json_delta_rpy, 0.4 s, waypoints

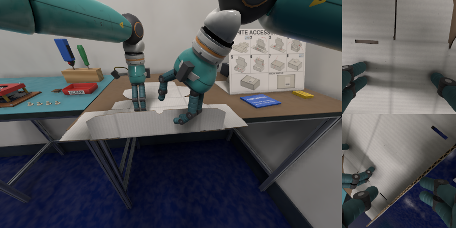R 452 -36 885, 31 37 -87, -67 -56 -48, 59, tips 0 -39 145, 12 37 146, -12 38 147. L 599 62 819, -1 0 -100, 100 1 -1, 93, tips 0 55 146, 12 -55 147, -12 -55 146. Base. Head -6 35. Camera 193 -9 1043, 82 -8 -57, -10 -99 0

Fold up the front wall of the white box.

{"right": {"position": {"x": 2.3, "y": -0.8, "z": -5.3}, "rotation": {"roll": 0.0, "pitch": 0.2, "yaw": 0.0}, "thumb": {"thumb_x": 0.0, "thumb_y": -0.5, "thumb_z": 0.8}, "index": {"index_x": 0.0, "index_y": 0.9, "index_z": -0.2}, "middle": {"middle_x": 0.0, "middle_y": 0.2, "middle_z": 0.2}}, "left": {"position": {"x": -1.4, "y": 1.4, "z": -17.5}, "rotation": {"roll": -0.2, "pitch": 0.4, "yaw": 0.1}, "grip": 0.77, "thumb": {"thumb_x": 0.0, "thumb_y": 4.7, "thumb_z": 0.0}, "index": {"index_x": 0.0, "index_y": 0.9, "index_z": 1.0}, "middle": {"middle_x": 0.0, "middle_y": 0.7, "middle_z": 0.1}}, "base": {"forward": 0.1, "left": -0.1, "turn_left": 0.0}}
